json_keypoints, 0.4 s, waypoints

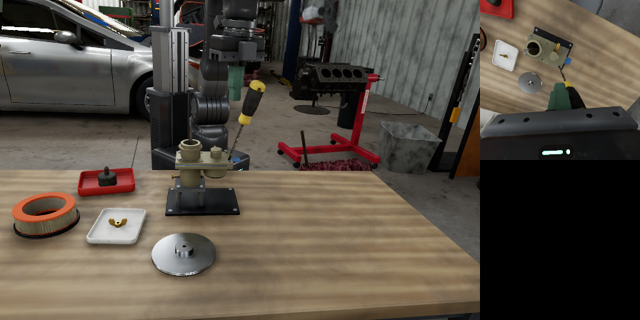R 404 -285 290, 0 0 -100, 27 96 0, 0. Base. Camera 862 -846 439, -56 73 -39, 77 63 7
{"arm": {"points": [403.8, -284.4, 409.8, 400.8, -294.3, 289.8, 406.3, -275.1, 289.7]}, "base": [0.0, 0.0, 0.000]}

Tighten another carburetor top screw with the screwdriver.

{"arm": {"points": [416.2, -280.2, 478.0, 414.4, -311.1, 358.2, 410.3, -251.2, 357.9]}, "base": [0.1, 0.1, 0.000]}
